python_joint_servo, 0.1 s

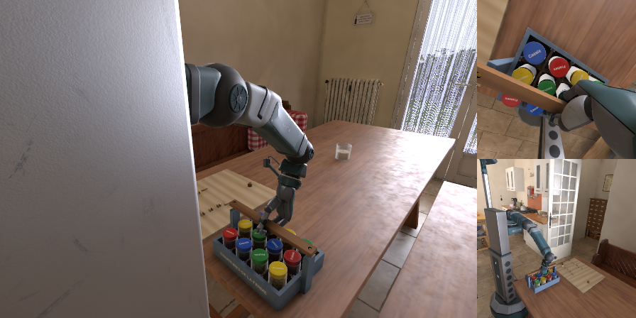R joints 98 88 39 82 24, 16 -509 869, 36 83 -43, -37 -30 -88, 0, tips 15 45 122, 23 52 124, 5 49 124. Torso joints 793. Base. Camera -227 -28 1303, 50 -77 -39, -84 -54 -2
arm.servo_j([1.710, 1.544, 0.680, 1.424, 0.420])
arm.gripper.move(0.000)
arm.move_thumb(0.015, 0.045, 0.122)
arm.move_index(0.023, 0.052, 0.124)
arm.move_middle(0.005, 0.049, 0.124)
torso.move(0.793)
base.move(0.000, 0.000, 0.000)

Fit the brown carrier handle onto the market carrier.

arm.servo_j([1.711, 1.563, 0.657, 1.426, 0.419])
arm.move_thumb(0.017, 0.057, 0.117)
arm.move_index(0.021, 0.043, 0.121)
arm.move_middle(0.006, 0.044, 0.121)
